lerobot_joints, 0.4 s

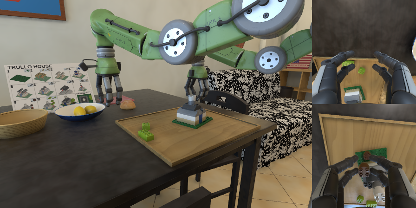R joints -13 -14 58 67 124 143 -49, 470 -106 108, 0 0 -100, -99 -11 0, 25, tips 18 -20 147, 18 21 146, -18 21 147, -18 -22 147. L joints 19 -15 75 50 124 143 -74, 478 331 151, 0 0 -100, 100 1 0, 45, tips 19 31 147, 18 -30 147, -18 -30 147, -18 30 147. Torso joints 701. Base. Camera -137 540 303, 80 -54 -26, -56 -83 -1
{"right_j1.pos": -13.2, "right_j2.pos": -14.4, "right_j3.pos": 58.0, "right_j4.pos": 67.0, "right_j5.pos": 124.1, "right_j6.pos": 142.8, "right_j7.pos": -49.0, "right_grip.pos": 20, "right_thumb_x.pos": 18.4, "right_thumb_y.pos": -20.2, "right_thumb_z.pos": 146.6, "right_index_x.pos": 18.4, "right_index_y.pos": 20.5, "right_index_z.pos": 146.4, "right_middle_x.pos": -18.4, "right_middle_y.pos": 21.4, "right_middle_z.pos": 146.6, "right_ring_x.pos": -18.4, "right_ring_y.pos": -21.8, "right_ring_z.pos": 146.9, "left_j1.pos": 18.6, "left_j2.pos": -15.3, "left_j3.pos": 75.4, "left_j4.pos": 50.2, "left_j5.pos": 124.2, "left_j6.pos": 142.6, "left_j7.pos": -73.8, "left_grip.pos": 36, "left_thumb_x.pos": 18.6, "left_thumb_y.pos": 30.6, "left_thumb_z.pos": 146.9, "left_index_x.pos": 18.4, "left_index_y.pos": -30.5, "left_index_z.pos": 146.7, "left_middle_x.pos": -18.4, "left_middle_y.pos": -30.3, "left_middle_z.pos": 146.5, "left_ring_x.pos": -18.4, "left_ring_y.pos": 30.5, "left_ring_z.pos": 146.6, "t1.pos": 700.7, "forward.pos": 0.0, "left.pos": 0.0, "turn_left.pos": 0.0}

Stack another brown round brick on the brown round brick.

{"right_j1.pos": -11.8, "right_j2.pos": -17.1, "right_j3.pos": 56.3, "right_j4.pos": 67.2, "right_j5.pos": 129.2, "right_j6.pos": 135.1, "right_j7.pos": -52.6, "right_grip.pos": 20, "right_thumb_x.pos": 18.4, "right_thumb_y.pos": -19.9, "right_thumb_z.pos": 146.8, "right_index_x.pos": 18.4, "right_index_y.pos": 20.1, "right_index_z.pos": 146.5, "right_middle_x.pos": -18.4, "right_middle_y.pos": 12.9, "right_middle_z.pos": 143.9, "right_ring_x.pos": -18.4, "right_ring_y.pos": -13.6, "right_ring_z.pos": 144.7, "left_j1.pos": 18.6, "left_j2.pos": -14.9, "left_j3.pos": 74.2, "left_j4.pos": 51.1, "left_j5.pos": 123.9, "left_j6.pos": 143.0, "left_j7.pos": -74.1, "left_grip.pos": 36, "left_thumb_x.pos": 18.6, "left_thumb_y.pos": 30.2, "left_thumb_z.pos": 146.8, "left_index_x.pos": 18.4, "left_index_y.pos": -30.6, "left_index_z.pos": 146.6, "left_middle_x.pos": -18.4, "left_middle_y.pos": -30.4, "left_middle_z.pos": 146.5, "left_ring_x.pos": -18.4, "left_ring_y.pos": 30.2, "left_ring_z.pos": 146.5, "t1.pos": 702.2, "forward.pos": 0.0, "left.pos": 0.0, "turn_left.pos": 0.0}
